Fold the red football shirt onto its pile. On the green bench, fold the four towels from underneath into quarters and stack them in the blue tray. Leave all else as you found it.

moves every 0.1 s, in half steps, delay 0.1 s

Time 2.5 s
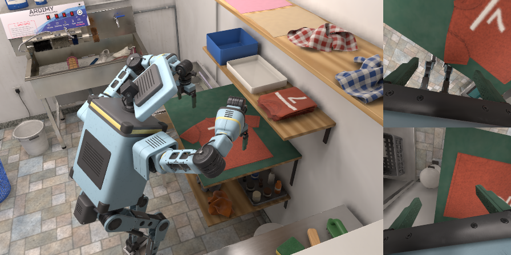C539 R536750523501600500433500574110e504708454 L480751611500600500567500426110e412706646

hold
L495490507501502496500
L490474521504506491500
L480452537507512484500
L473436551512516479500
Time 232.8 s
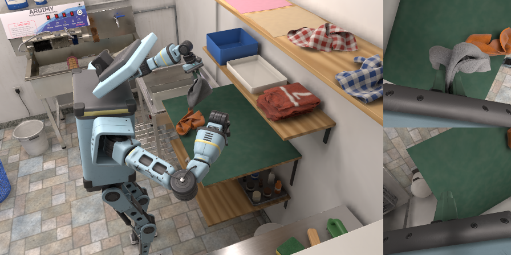C539 R520750520507594533482469593000e481722439 L499747657533592479413520454008e412730677

hold
hold
hold
hold
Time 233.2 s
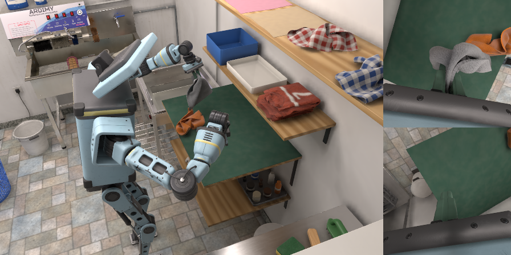C539 R520750520507594533482469593000e481722439 L499747657533592479414521454008e412730677

hold
hold
hold
hold
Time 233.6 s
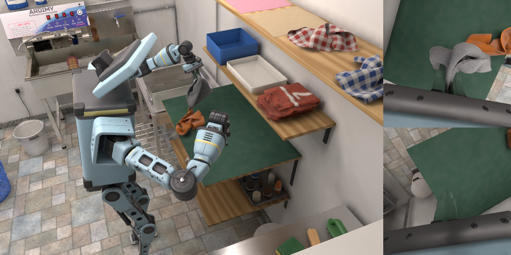C539 R520750520507594533482469593000e481722439 L499747657533592479413521454008e412730678

hold
hold
hold
hold
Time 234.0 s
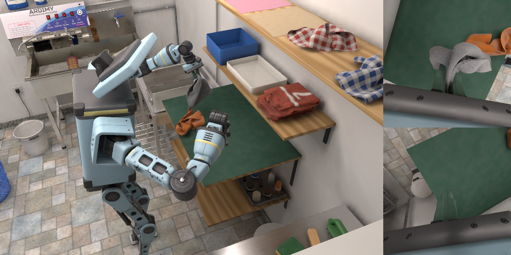C539 R520750520507594533482469593000e481722439 L499747657533592479413521454008e412730678

hold
hold
L499500496 B502501500
L496500493 B503503500
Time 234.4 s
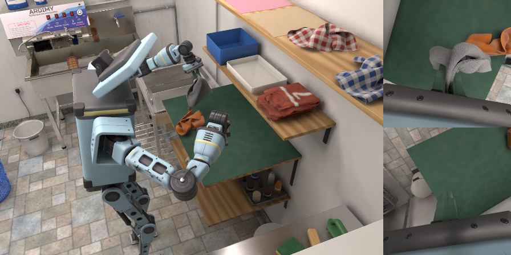C539 R520750520507594533482469593000e481722439 L499747657533592479413521454008e412730678

L496500491 B504504500
L494500491 B505505500
L493498485 B506506500
L492500481 B506507500
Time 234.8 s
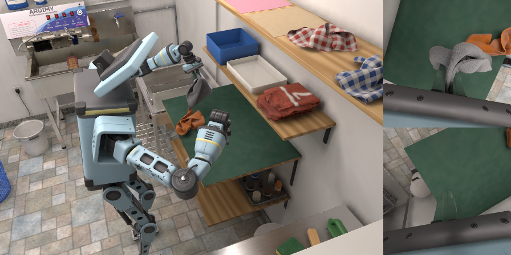C539 R521750522507594533482469593000e482722441 L499747657533592479414521454008e413730680

L492500481 B507508500
L489500480 B509509500
L489500478 B510510500
L488500476 B510510500
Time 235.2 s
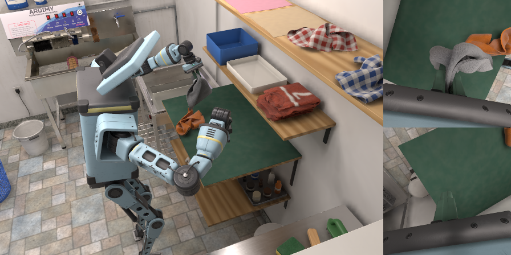C539 R523750526507594533482469593000e484722445 L499746657533592479414521454008e414731684

L488500474 B510510500
L486498472 B511511500
L485500471 B511512500
L488500472 B511512500
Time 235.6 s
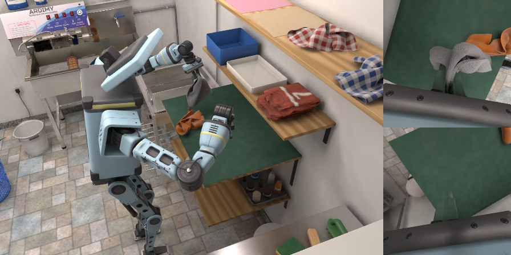C539 R526750532507594533482469593000e487722451 L499746656533592479414521454008e416732690

L488500472 B512512500
L485500471 B512512500
L487500470 B511512500
L488500472 B511511500
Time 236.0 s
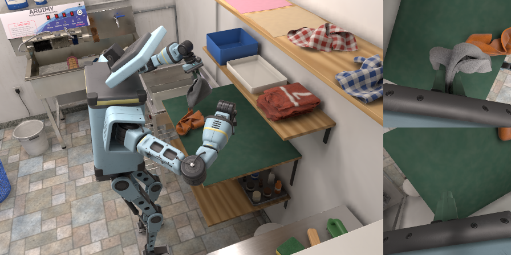C539 R529750539507594533482469593000e490722457 L499747657533592479414521454008e419733696

L486498472 B511511500
L488500472 B511511500
L488500474 B510510500
L489500478 B509509500
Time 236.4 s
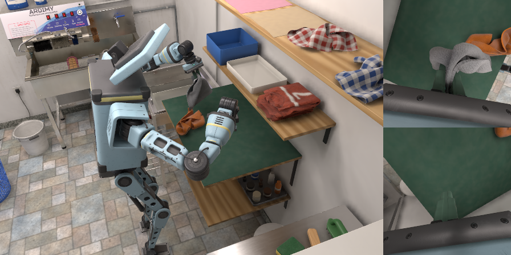C539 R532750545507594533482469593000e493722463 L499747657533592479414521454008e423734702

L489500478 B508509500
L489498480 B508508500
L492500483 B507507500
L495500485 B506506500
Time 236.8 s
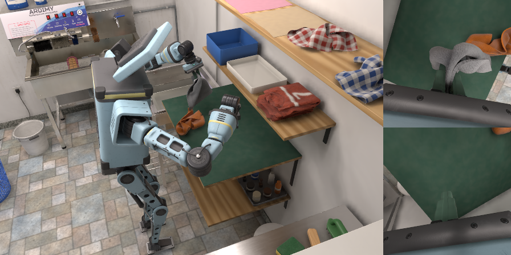C539 R534750550507594533482469593000e495722468 L499747657533592479414521454008e426735706

L495500487 B505505499
L493498489 B504504500
L496498493
B501502500
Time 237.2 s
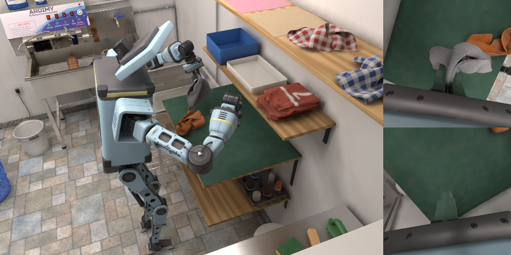C539 R536750552507594533482469593000e497722471 L499747657533592479413521454008e428735708

L500498498
hold
L500500500
hold
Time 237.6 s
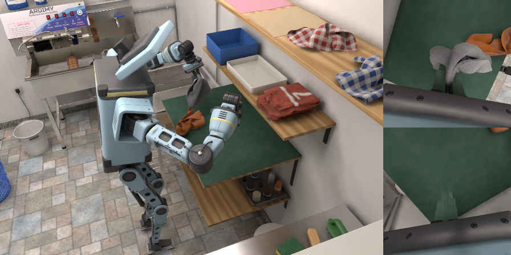C539 R536750553507594533482469593000e497722471 L499746657533592479413521454008e429735709

hold
hold
hold
R493504506500492498510
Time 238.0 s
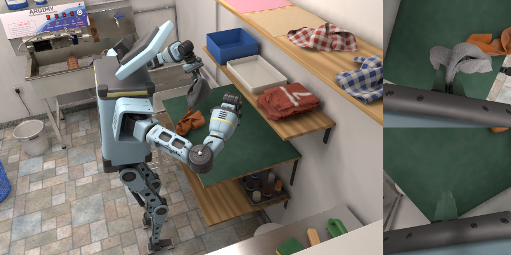C539 R536750553507594533482469593000e497722471 L499747657533592479413521454008e429735709

R483510514499484496508
R474516522499476494500
R467518528498470492505
R464520531498468490500
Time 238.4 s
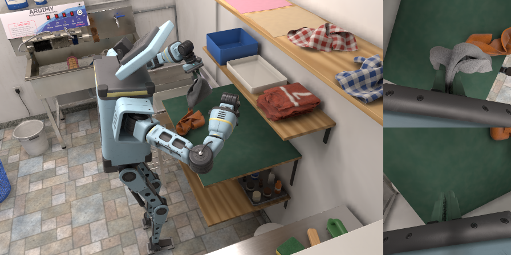C539 R533752556506594533472470591006e497723472 L499747657533592479413521454008e429735709

R464522531498466490507
R464522531498466490500
R464520531498466490505
R464520531498466492500
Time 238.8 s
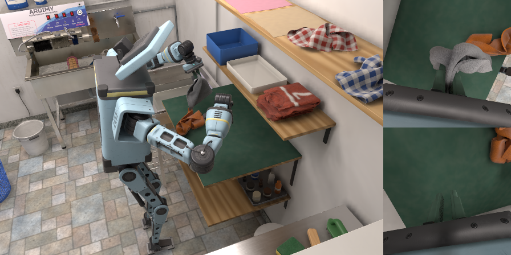C539 R525757562505595532448475581015e498726475 L499747657533592479413521454008e429735709

R464520531498466492505
R464522531498466490500
R464522531498466490504
R465520528498468492500
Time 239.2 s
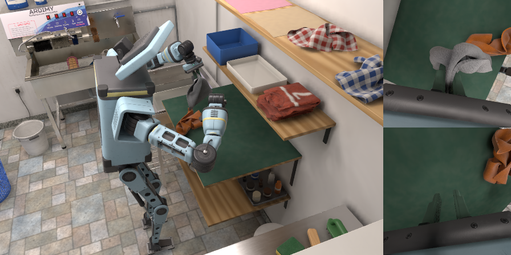C539 R517761569503595532427480565025e500729479 L499747657533592479413521454008e429735709

R464520531498466492505
R464522531496466491500
R466520530498466490504
R464520531498466490500
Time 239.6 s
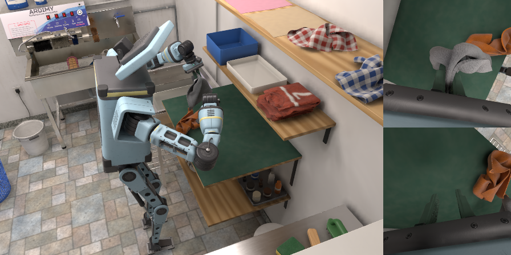C539 R509766576501595530412487545034e502732485 L499747657533592479413521454008e429735709

R465522528498468490505
R465522528498468492500e509504531
R464520531498466492504
R464520531498466490500
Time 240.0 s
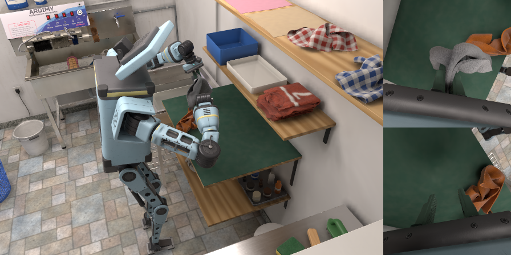C539 R502771582500596529403494522043e504734491 L499747657533592479413521454008e429735709

R466520530498468490500
R472516523498474492500
R481510517499480496500
R490506508500490498500
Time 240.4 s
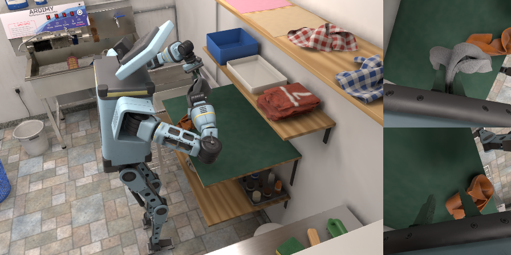C539 R495775588500596528400501499047e506736499 L499747657533592479413521454008e429735709

R497502503500498500503
R500500500500500500500
hold
hold
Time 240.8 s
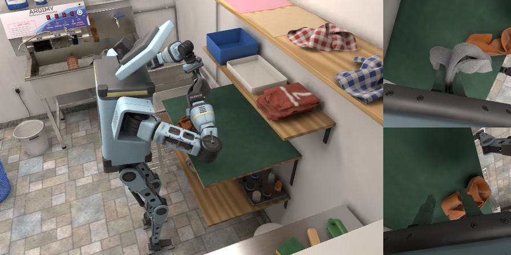C539 R493775589500596527400502494050e506736500 L499747657533592479413521454008e429735709

hold
R504496491504500499500 L499486496498500498500
R508492482508500500503 L496470493495498497500
R514490470513502501500 L495452487491498496500
R516488462517502502500 L494442483489498496500
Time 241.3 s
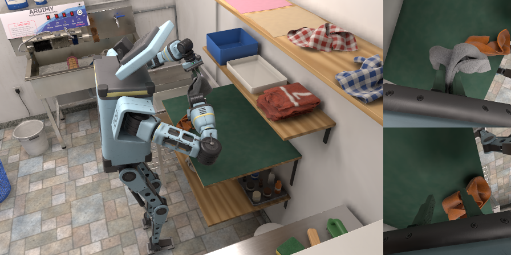C539 R495774587500595531400502494053e505736496 L499742656534591477414520453008e429734709

R517484459519502502500 L494436481489498496500e512462506
R519484459518502500500 L494434481487496497500e508456508
R519484459516502500500 L492434483487496497500e509464504
R519484459517502502504 L492434483487498497500
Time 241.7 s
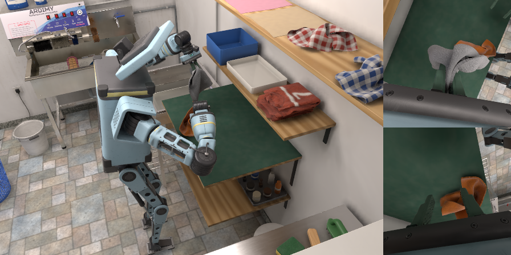C539 R499771578500590544400502496053e499735480 L497728652536588469415518450008e431727710

R517484459519502502500 L494436483487498497500
R519484459518502500500 L494436483487496497500
R517482459518502500500 L494436483487496497500
R516482462519502502500 L494434483487496497500
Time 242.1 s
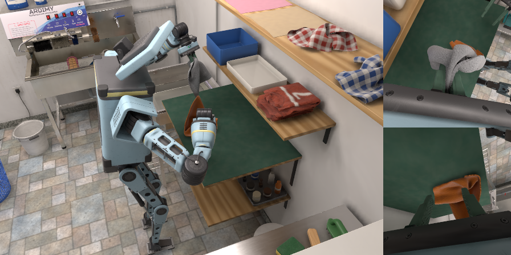C539 R503767569501583555400502498057e490731465 L496714648539584462416515447008e435722709

R515484466519502502500 L496436480487496497500
R514484472521500501503 L497436478485496495500
R509484477523500501500 L498436474482496494500
R507482484523502501500 L501436469479496490500
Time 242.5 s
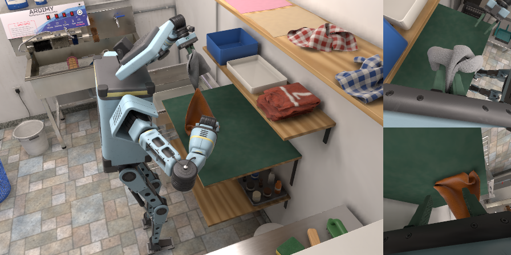C539 R506763562500574567400501499060e480726454 L495700644542578454418512444008e439716707

R506480488523502501500 L503436467477496489500
R504480491525502501500 L503438467477496489500
R502482491525502501500 L503438467477496489500
R502482491525502501500 L504436464477496489500
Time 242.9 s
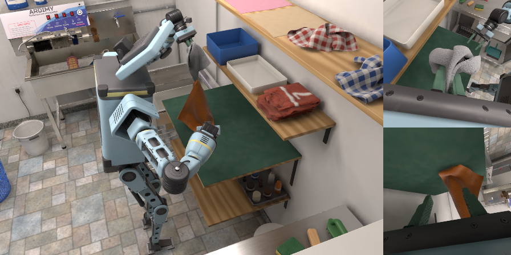C539 R507759559501561579400501501060e472722448 L495687636549567444420509441008e442713705

R502480491525500501500 L505436466477496489500
R502480491523500501500 L503436467477496489500
R503484493519502502500 L503436467475496489500
R503488495515502501500 L503436467475498489500
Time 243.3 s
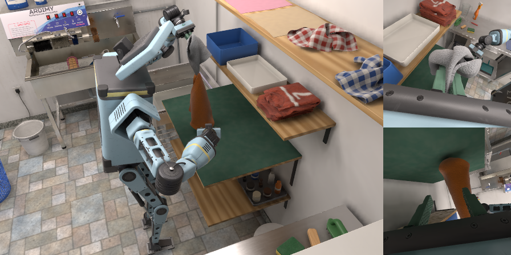C539 R507755557502547588400500502060e467718444 L496672629556552435422505438008e446710701

R502494498508500500500 L505436468477496489500
L503436467477496489500
L505436466479498488500
L505436468483500487500
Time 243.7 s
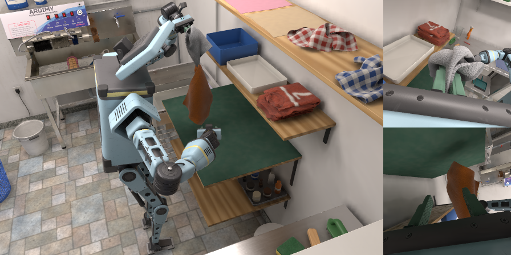C539 R508754557502542591400500503060e465717443 L497659622560536429423501436008e450706698

L507438468483502487500
L507438468483502487500
L507438468483502487500
L506438470483500487500
